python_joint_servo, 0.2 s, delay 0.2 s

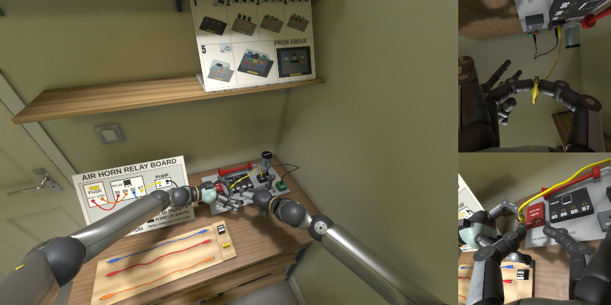R joints 1 40 -23 112 -14 -26 159, 601 -173 183, 81 40 -42, 21 -88 -43, 24, tips 0 -21 144, 23 102 129, 0 20 147, -23 102 129. L joints 53 18 -81 60 -16 26 -58, 646 -119 151, 24 -93 -28, 96 17 23, 4, tips 0 13 129, 23 -88 141, 0 -8 131, -23 -78 145. Torso joints 904. Base. Camera 138 -17 791, 75 -14 -64, -18 -98 0
right.servo_j([0.010, 0.699, -0.404, 1.959, -0.244, -0.447, 2.778])
right.gripper.move(0.024)
right.move_thumb(0.000, -0.021, 0.144)
right.move_index(0.023, 0.102, 0.129)
right.move_middle(0.000, 0.020, 0.147)
right.move_ring(-0.023, 0.102, 0.129)
left.servo_j([0.924, 0.313, -1.406, 1.046, -0.276, 0.452, -1.006])
left.gripper.move(0.004)
left.move_thumb(0.000, 0.013, 0.129)
left.move_index(0.023, -0.088, 0.141)
left.move_middle(0.000, -0.008, 0.131)
left.move_ring(-0.023, -0.078, 0.145)
torso.move(0.904)
base.move(0.000, 0.000, 0.000)

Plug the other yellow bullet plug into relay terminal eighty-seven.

right.servo_j([0.087, 0.639, -0.438, 1.873, -0.284, -0.388, 2.762])
right.gripper.move(0.023)
right.move_index(0.023, 0.102, 0.130)
right.move_middle(0.000, 0.020, 0.146)
left.servo_j([0.923, 0.315, -1.405, 1.049, -0.276, 0.452, -1.004])
left.gripper.move(0.000)
left.move_thumb(0.000, 0.009, 0.126)
left.move_index(0.023, -0.089, 0.140)
left.move_middle(0.000, -0.001, 0.127)
left.move_ring(-0.023, -0.077, 0.145)
